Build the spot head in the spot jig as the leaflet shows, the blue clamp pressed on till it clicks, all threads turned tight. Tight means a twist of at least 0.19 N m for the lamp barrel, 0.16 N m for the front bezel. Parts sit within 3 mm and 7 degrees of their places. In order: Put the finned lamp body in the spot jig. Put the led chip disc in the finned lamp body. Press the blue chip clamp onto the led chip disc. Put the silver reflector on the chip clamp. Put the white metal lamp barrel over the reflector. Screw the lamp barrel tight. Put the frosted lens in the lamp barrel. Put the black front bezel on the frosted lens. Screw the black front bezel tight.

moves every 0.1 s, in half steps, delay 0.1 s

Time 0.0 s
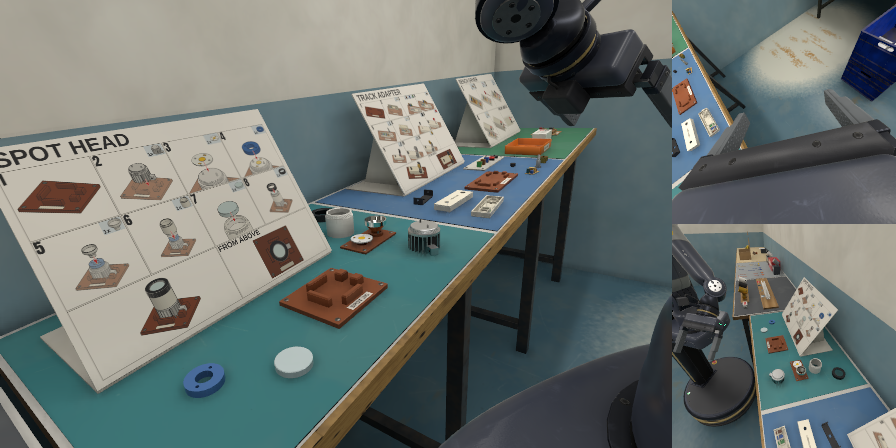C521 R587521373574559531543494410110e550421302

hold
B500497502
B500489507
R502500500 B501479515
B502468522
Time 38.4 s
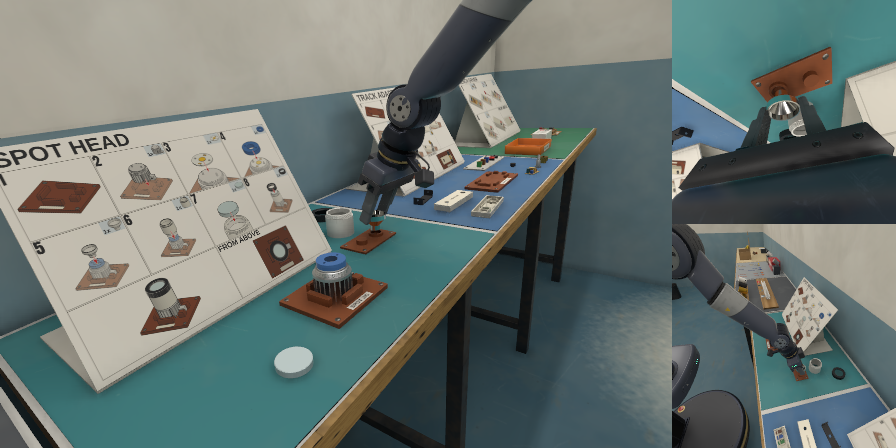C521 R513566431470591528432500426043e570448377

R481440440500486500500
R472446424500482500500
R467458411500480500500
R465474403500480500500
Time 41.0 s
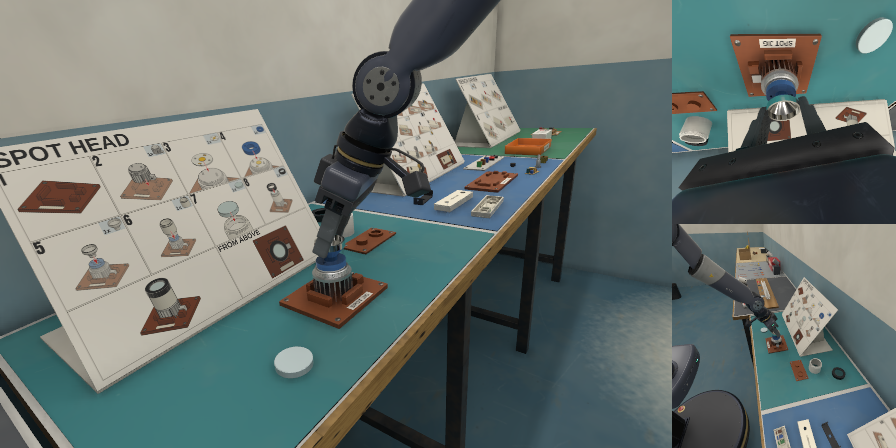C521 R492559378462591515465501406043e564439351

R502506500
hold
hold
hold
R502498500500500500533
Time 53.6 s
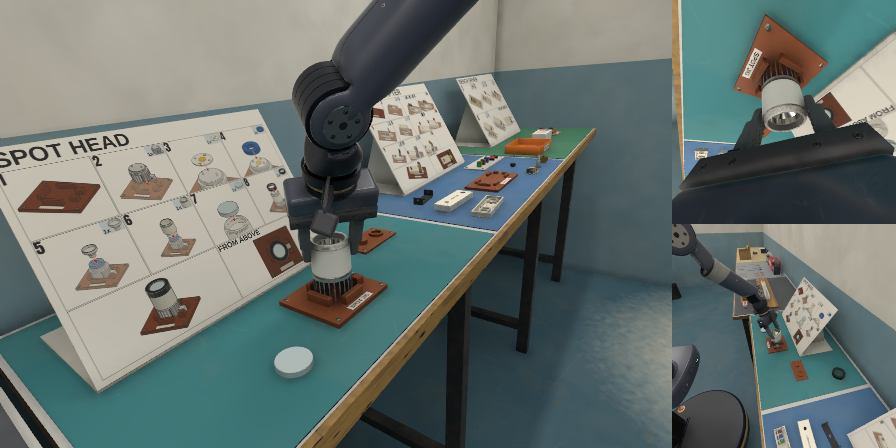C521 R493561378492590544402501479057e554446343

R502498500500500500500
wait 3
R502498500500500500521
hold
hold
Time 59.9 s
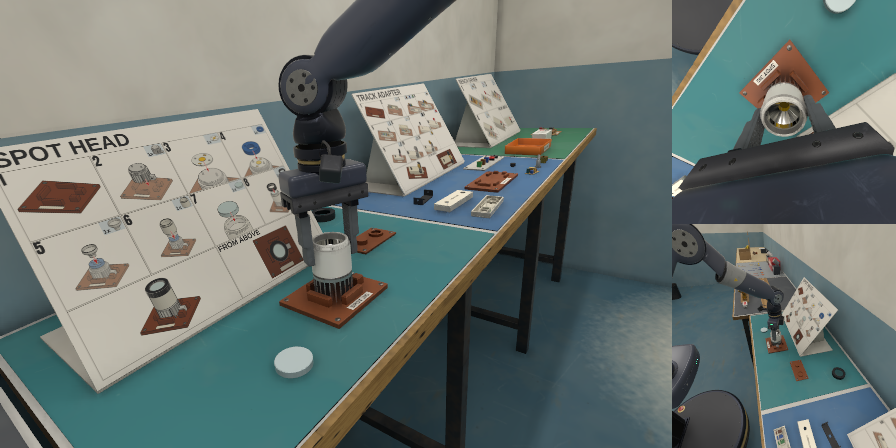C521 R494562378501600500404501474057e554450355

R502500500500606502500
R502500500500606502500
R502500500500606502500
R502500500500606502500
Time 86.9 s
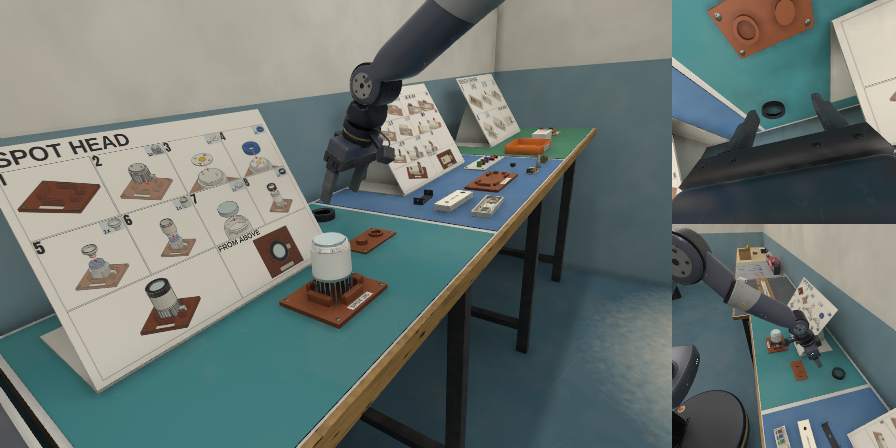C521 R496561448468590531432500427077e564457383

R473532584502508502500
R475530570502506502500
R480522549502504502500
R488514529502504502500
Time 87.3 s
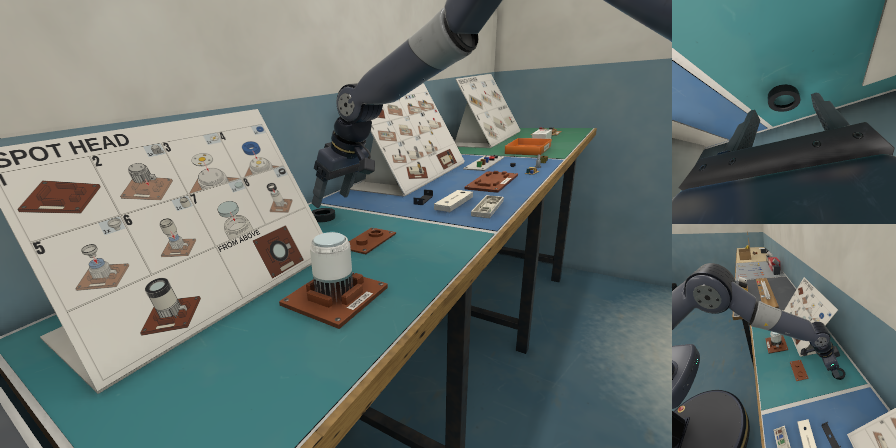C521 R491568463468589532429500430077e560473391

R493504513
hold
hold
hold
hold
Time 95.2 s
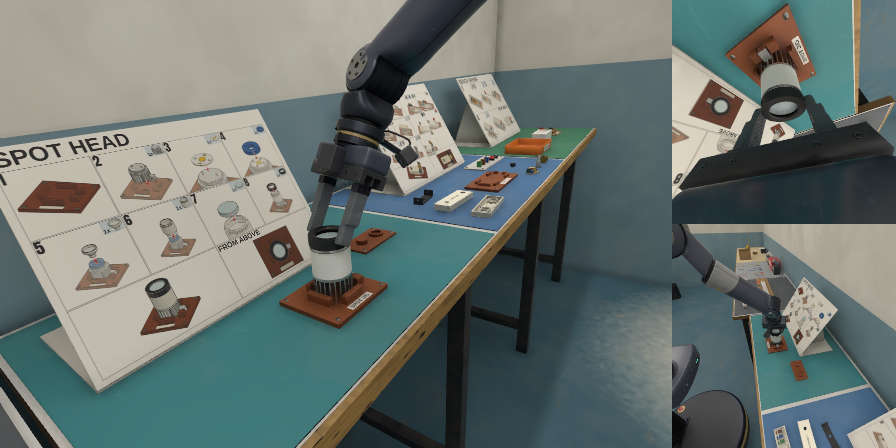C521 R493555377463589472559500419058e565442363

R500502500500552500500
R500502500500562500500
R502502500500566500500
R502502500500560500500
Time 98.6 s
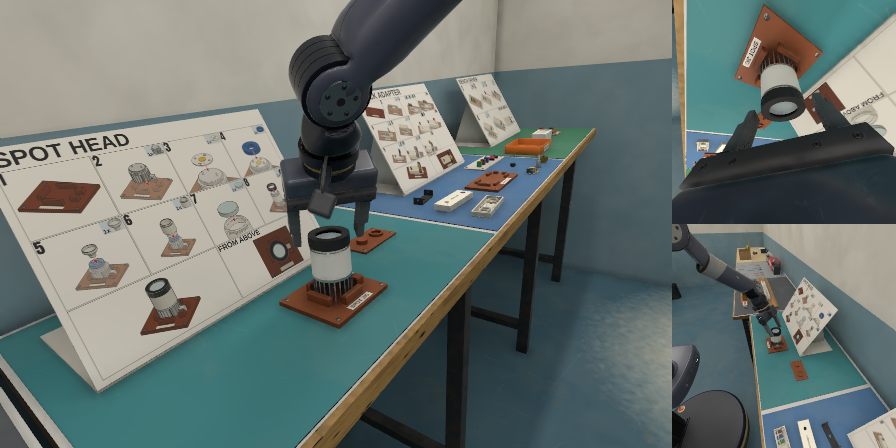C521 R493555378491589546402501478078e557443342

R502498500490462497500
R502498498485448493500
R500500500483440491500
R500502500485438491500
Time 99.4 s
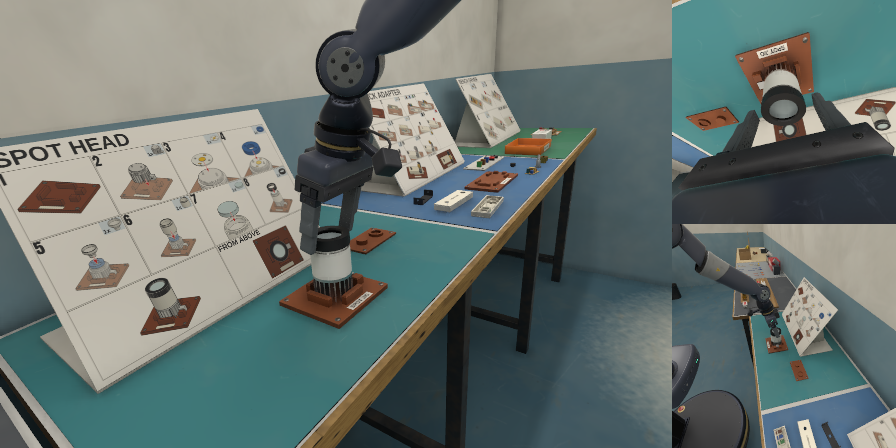C521 R493556378481597513447501415078e562440350

R504502498494414473500
R506502498496408474500
R504500498500404480500
R504500500501400486500
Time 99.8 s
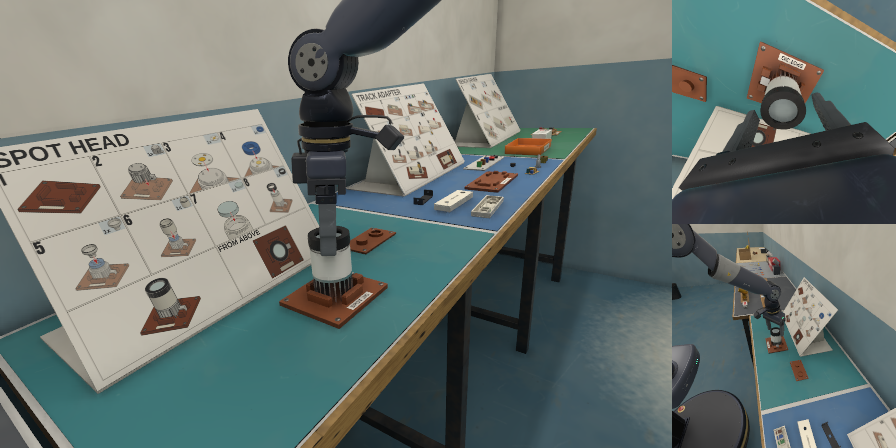C521 R493556377496600500510500401078e558444354

R504500500503400492500
R502500500502400498500
R502498500500400500500
R502498500500400500500
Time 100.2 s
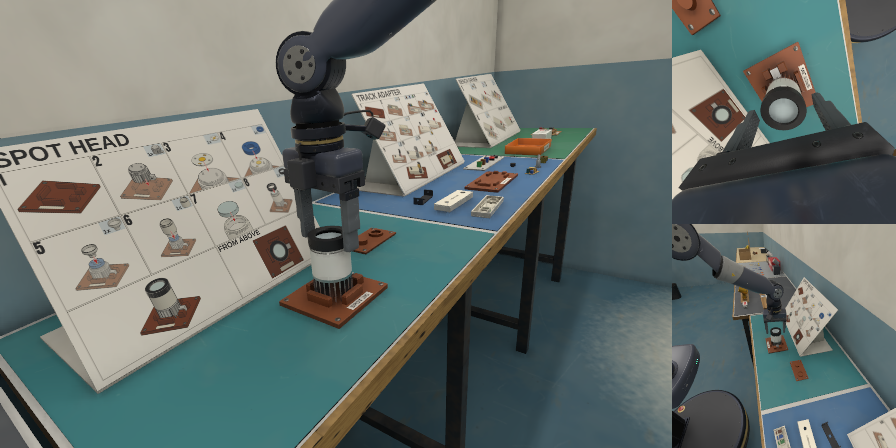C521 R493556377501600500576499435078e556447354

R502498500500398502500
R504498500500398502500
R504498500502400500500
R502498500502398500500
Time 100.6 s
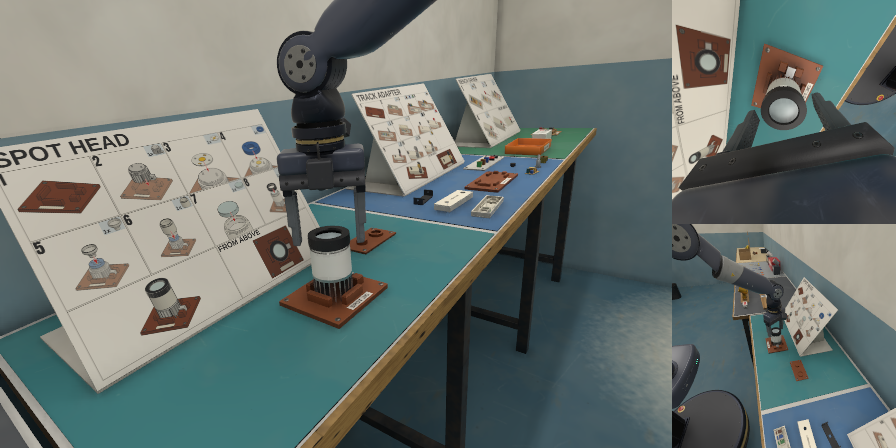C521 R494556377500600499600500505078e556446354

R502498500500402500500
R502498500500408500500
R502498500500430500500
R502498500500452500500
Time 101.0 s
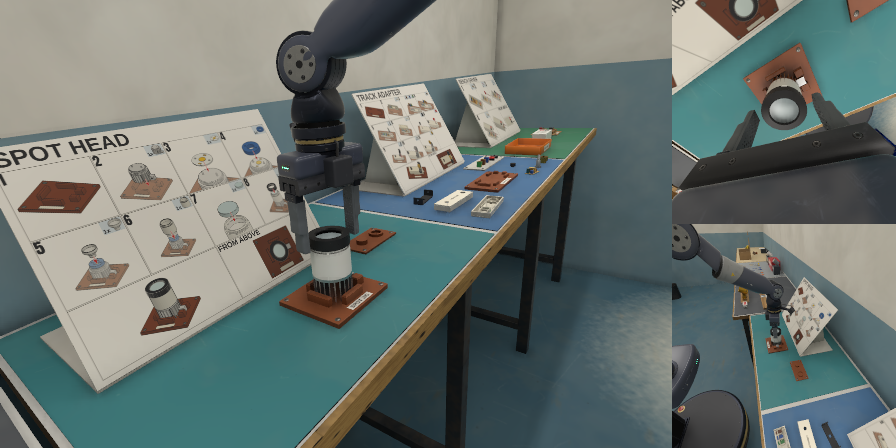C521 R493556377501600500573500569078e556446354

R502500500500474500500
hold
R502498500
R502498500500500502500
hold
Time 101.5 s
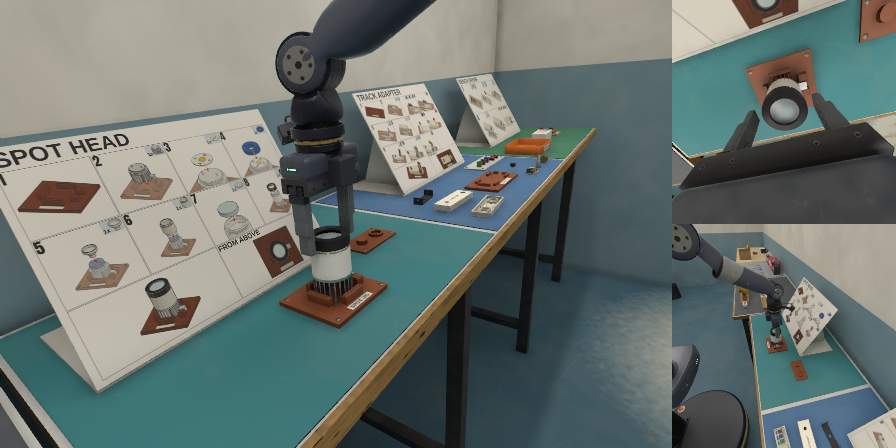C521 R493556377501600500560500580078e556447354

R504498500500500500500
hold
R502498500500500500460
R502498500500502500460
R502498500500504500460
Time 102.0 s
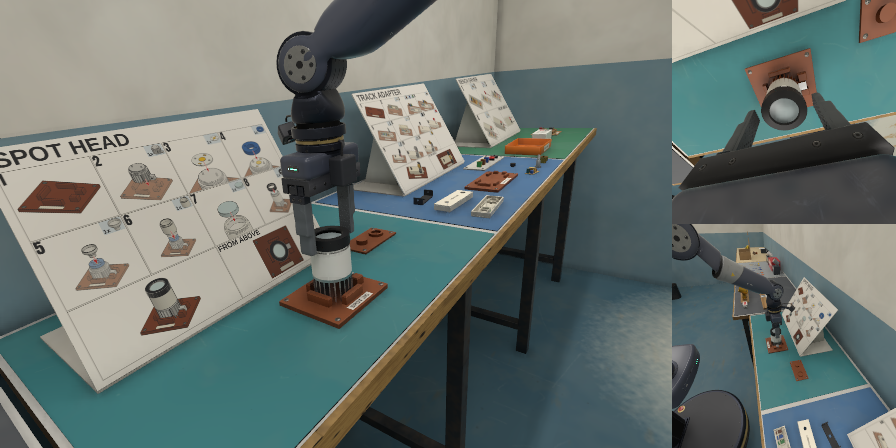C521 R494556377501600500560500580070e556447354

R502498500500510500460
R502498500500516500490
R502498500500536502490
R502498500500560502490
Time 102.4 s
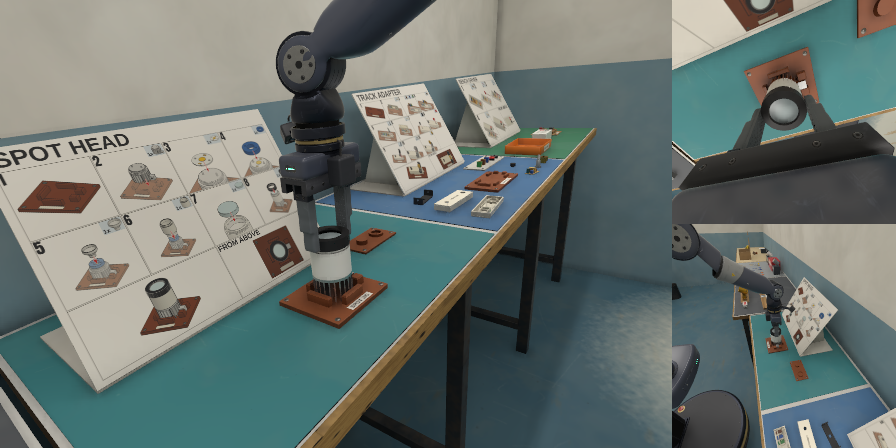C521 R494556377501600500566500575058e556447354

R502498500500582500500
R502498500500596500500
R502498500500606500500
R502498500500608500500
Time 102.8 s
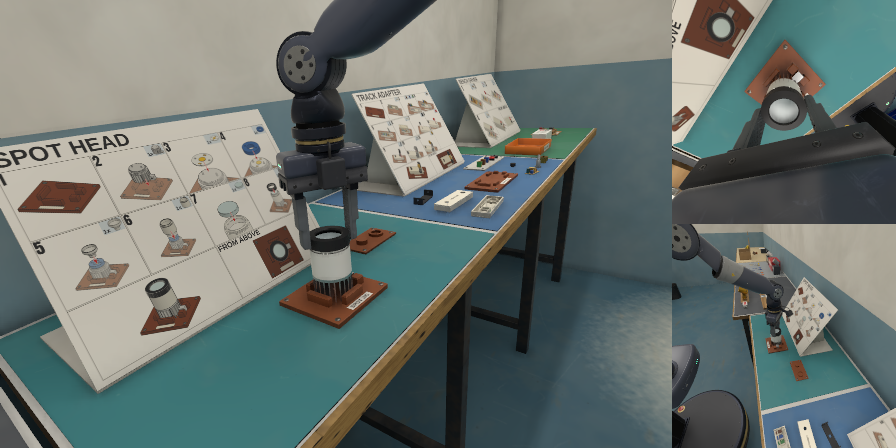C521 R493556377500600500596500528058e556447354

R502498500500606500500
R504498500500606500500
R504498500500606500500
R504498500498606500500
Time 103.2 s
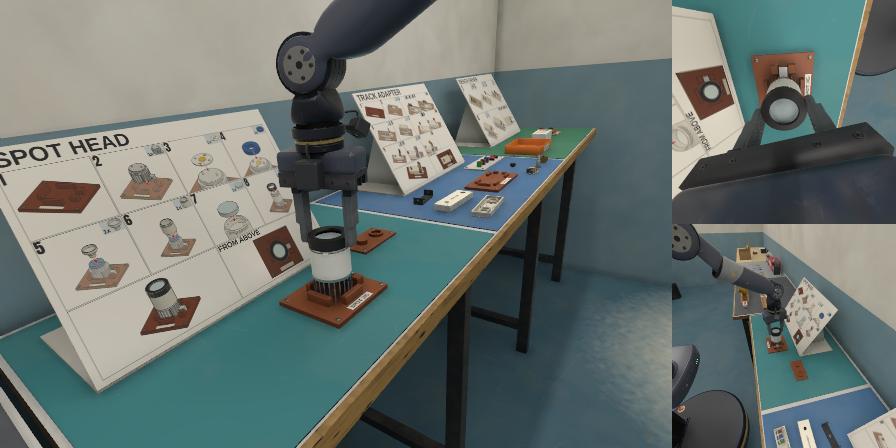C521 R493556377501600500587500450058e556447354

R504498500498606500500
R504498500500606500500
R502500500500606500500
R502500500500608500500
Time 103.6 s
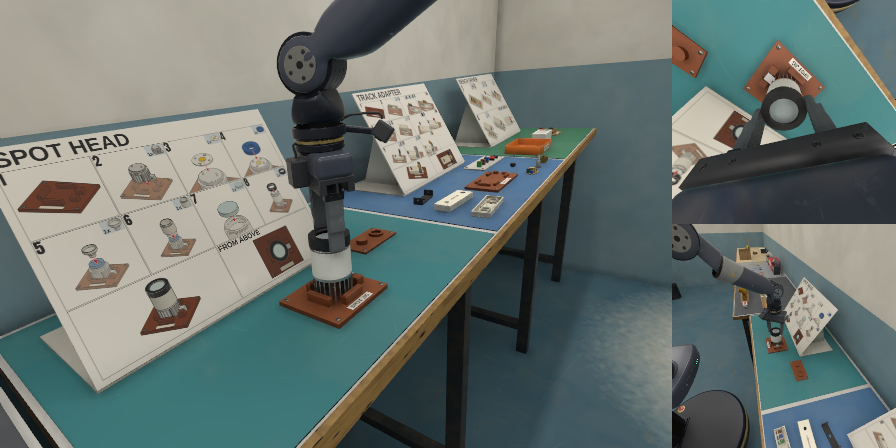C521 R494556378500600500514500401058e556447354

R504500500500606500500
R504500500500606502500
R504500500500606502500
R502500500498606500500
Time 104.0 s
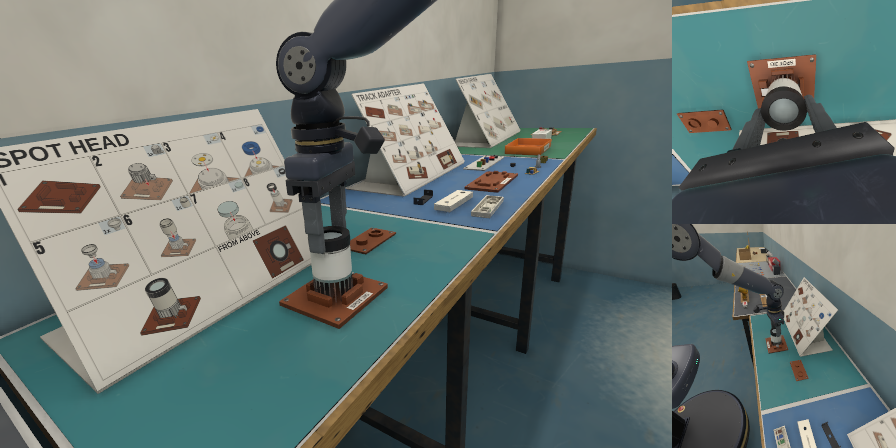C521 R494556378501600500447500415058e556447354

R502500500498606500500
R502500500500606500500
R504500500500606502500
R504500500500606502500
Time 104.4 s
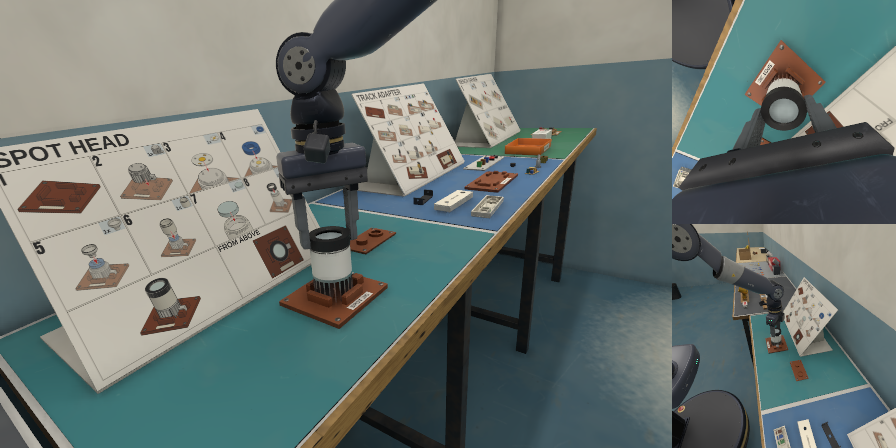C521 R494557378501600500401501488058e556447354

R502500500500608500500
R502500500500606500500
R502500500500604500500
R504500500500606502500
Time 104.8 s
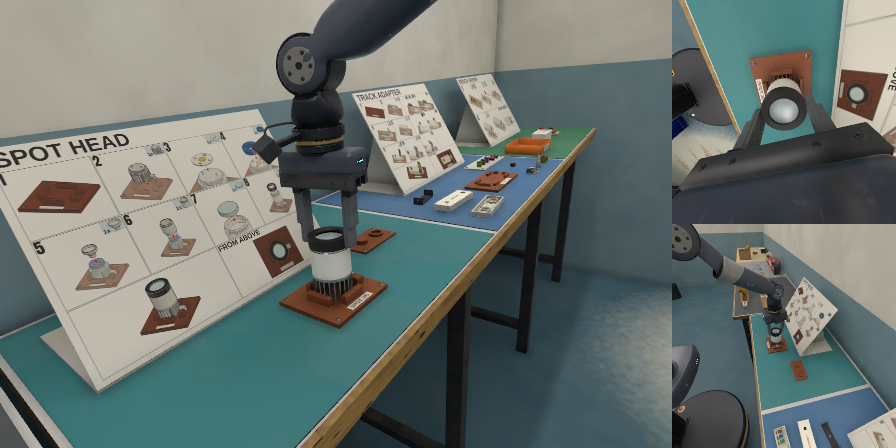C521 R494557378501600499417501556058e556447354

R504500500500608500500
R502500500500606500500
R502500500500588500500
R504500500502568500500
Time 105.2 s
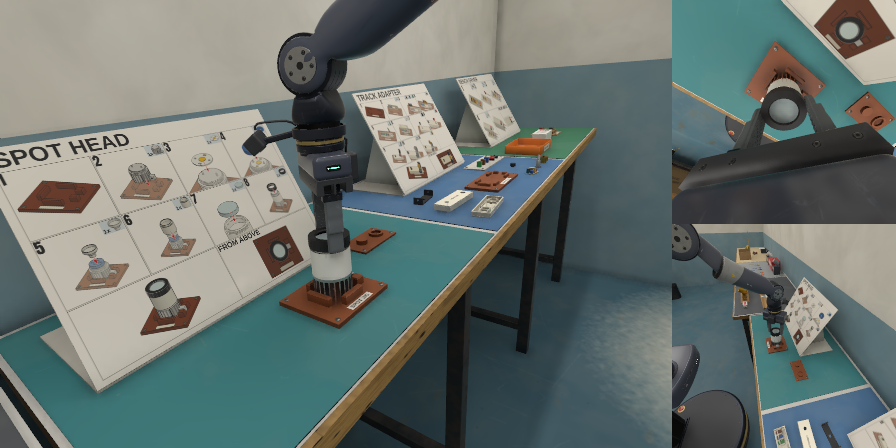C521 R494557378501600499482501598058e556447354

R504500500502540500500
hold
R502500502500502500500
hold
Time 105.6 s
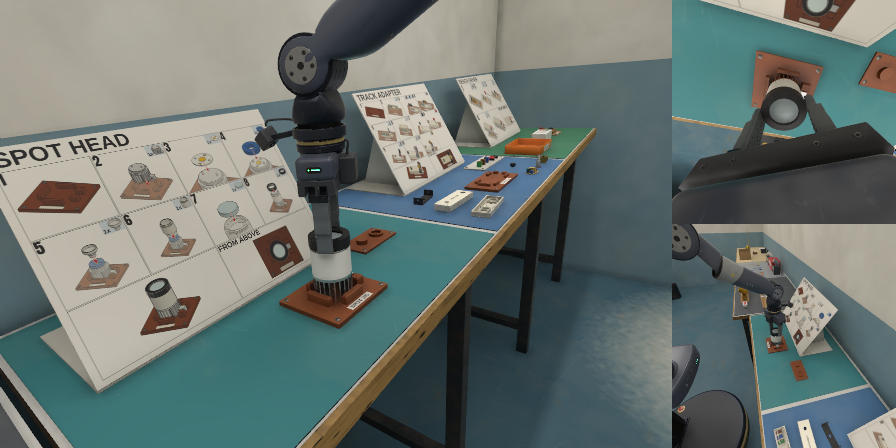C521 R494557377500600500515500599058e556447354

hold
R504500500502492500511
R504500500502482500500
R502498500500460500500
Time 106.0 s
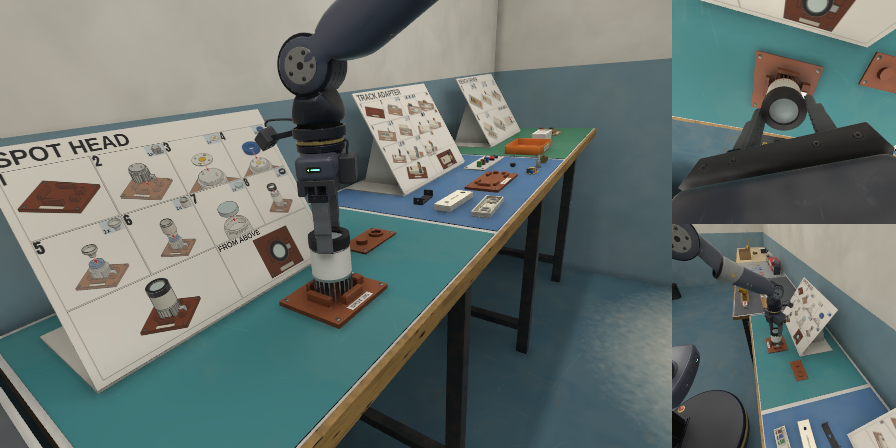C521 R494557378501600500513500599063e556447354

R500496500500436500500
R502498500500414500500
R502498500500400500500
R502498500500396500500
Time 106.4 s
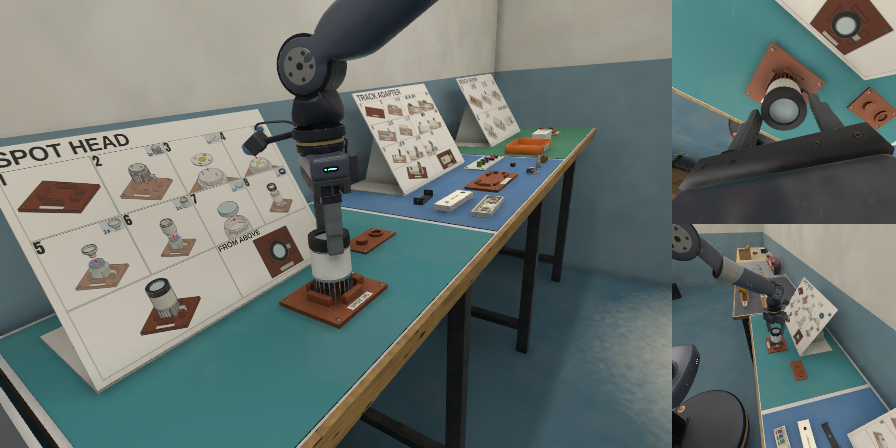C521 R494557378501600500469500595069e556447354

R502498500500392502500
R502498500500394502500
R502498500500394500500
R502498500500392500500
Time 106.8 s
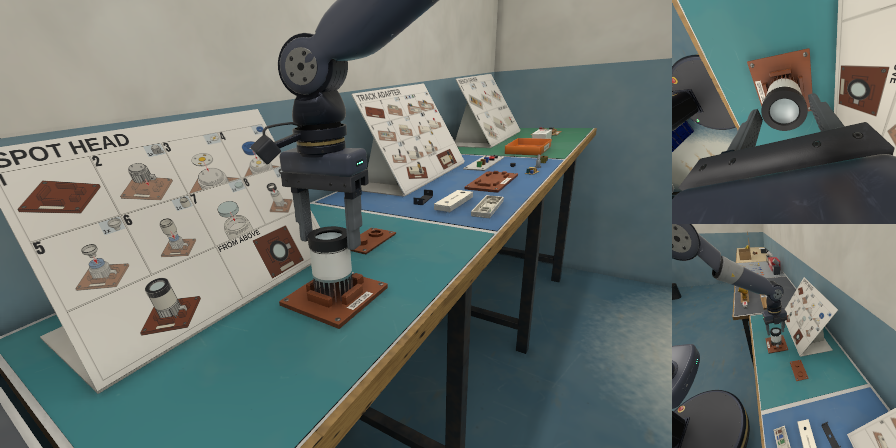C521 R494557378500600500406500534069e556447354

R502498500500394500500
R504498500500392500500
R504498500500394500500
R502498500500394500500
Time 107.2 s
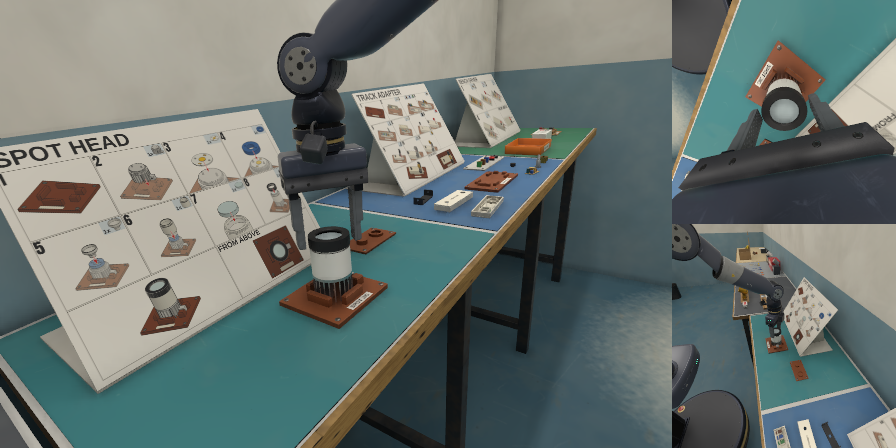C521 R494557378501600500406500465069e556447354

R502498500502392500500
R502498500502392500500
R502498500500394500500
R502498500500394500500
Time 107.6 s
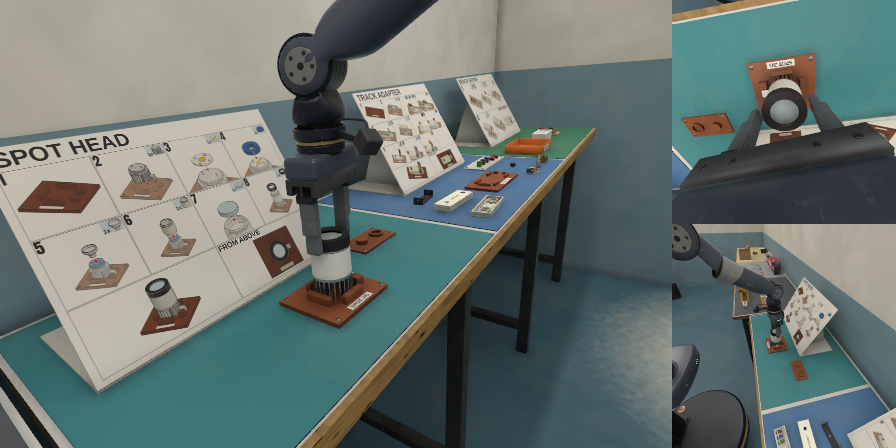C521 R494557378501600500461500408069e556447354

R502498500500394500500
R502498500500394500500
R502498500500394500500
R504498500500394500500
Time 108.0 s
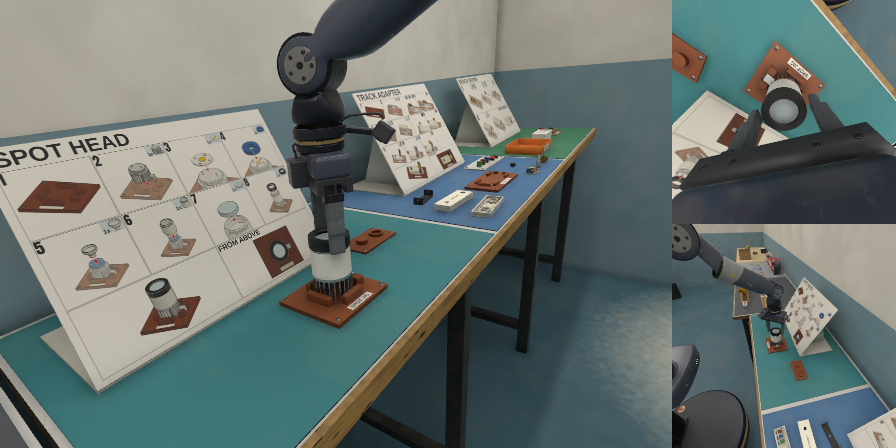C521 R494557378501600500539500408069e556447354

R504498500500394500500
R502500500500394500500
R502500500500392500500
R502498500502394500500
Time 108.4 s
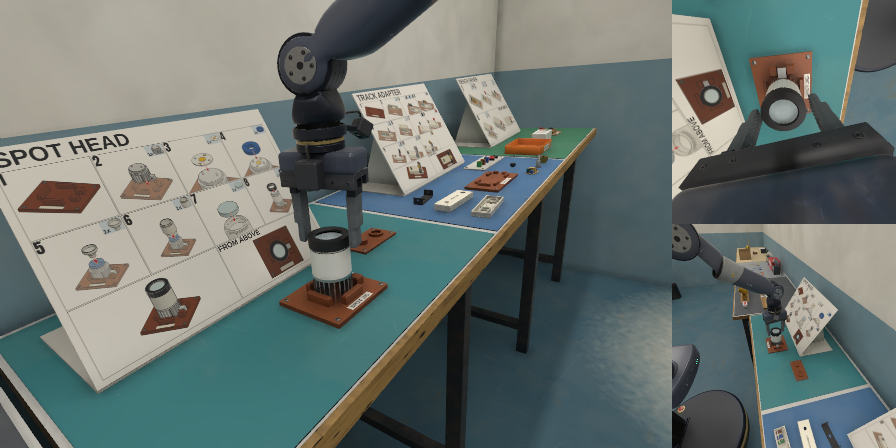C521 R494557378501600499596499473069e556447354

R502498500502392502500
R502498500500394502500
R504498500500398500500
R502498500500416500500
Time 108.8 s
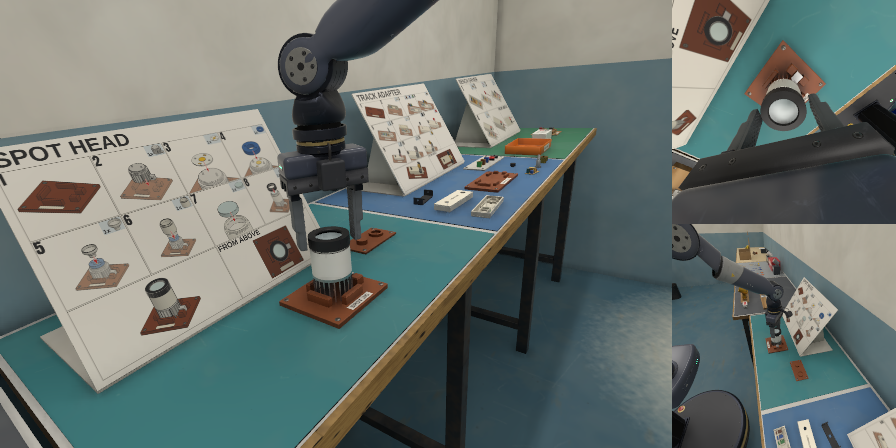C521 R494557378500600500586500551069e556447354

R502498500500438500500
R502498500500466500500
hold
hold
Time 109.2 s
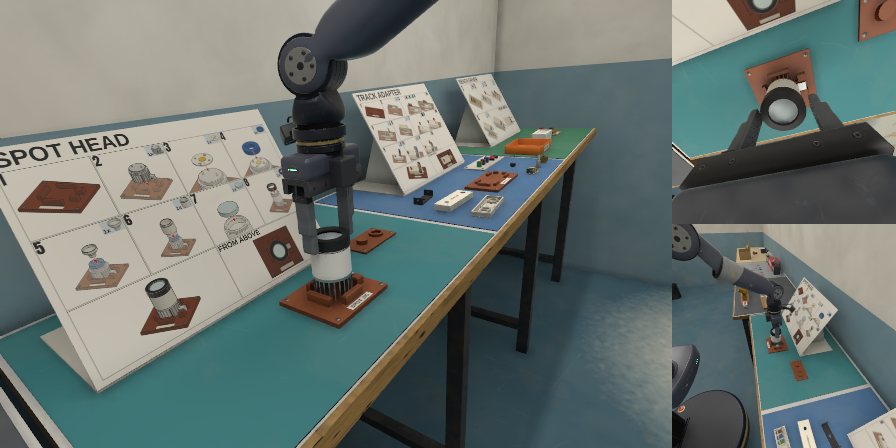C521 R494557378501600500561500580069e556447354

R502498500500506500460
R502498500500516500460
R502498500500540500460
R504498500500564500490
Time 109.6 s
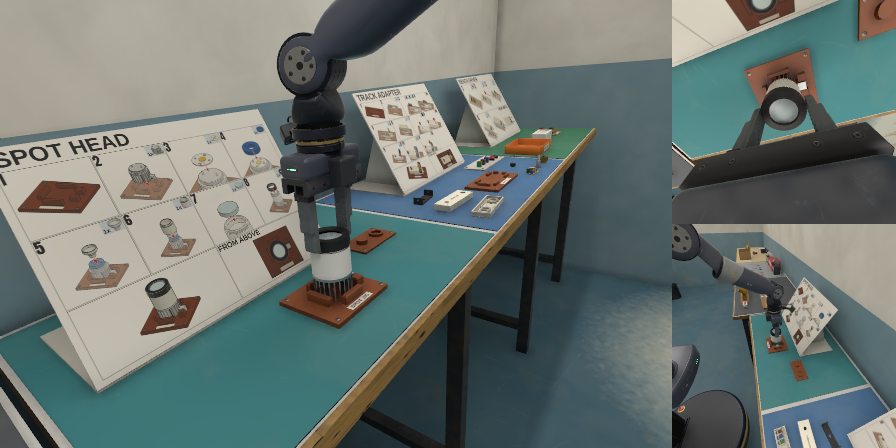C521 R494557378501600500564500577058e556447354

R504498500500586500490
R504500500500600500490
R504500500500606500500
R504500500500606500500
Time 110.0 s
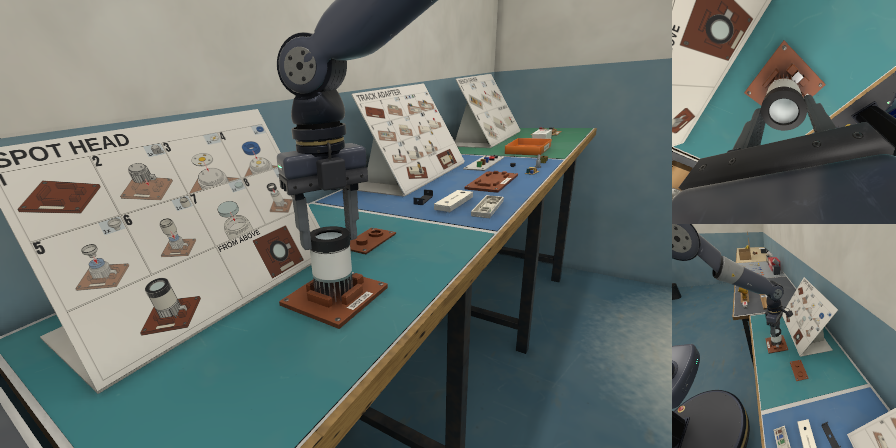C521 R494557378501600500597500526058e556447354

R504500500500608500500
R502500500500606500500
R502500500500608500500
R504500500500608500500
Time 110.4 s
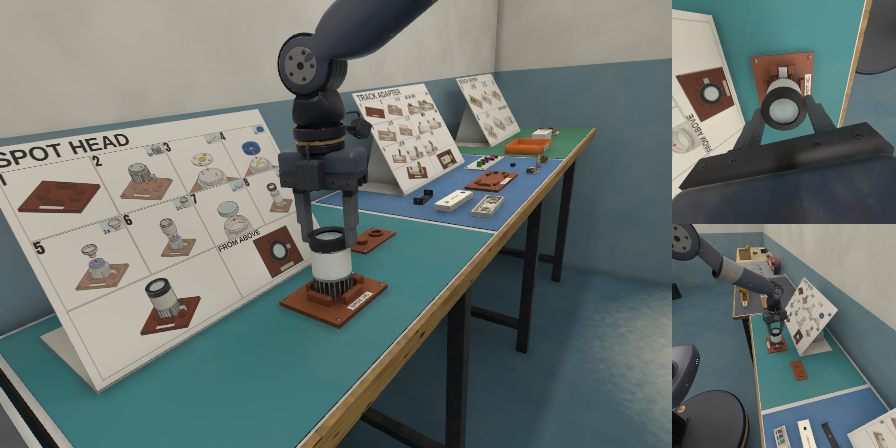C521 R494557378501600500580500440058e556447354

R504500500500608500500
R504500500500606500500
R504500500500606500500
R504500500500606500500
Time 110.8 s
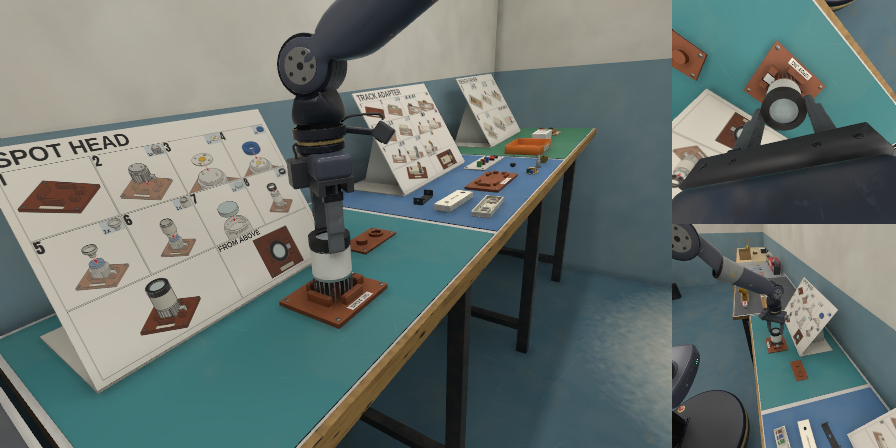C521 R494557378500600500512500401058e556447354

R504500500500606500500
R502500500500608500500
R502500500500608500500
R504500500500608500500
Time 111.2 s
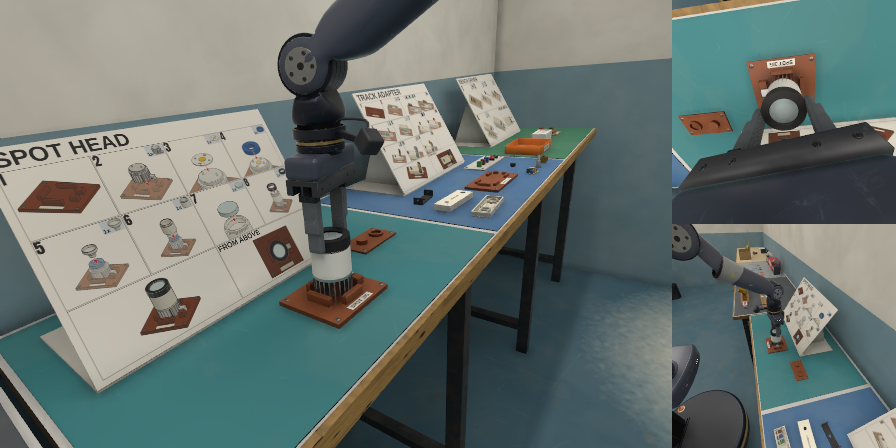C521 R494557378501600500437500423058e556447354

R504500498500608500500
R504500498500606500500
R502500498500608500500
R502500500498606500500
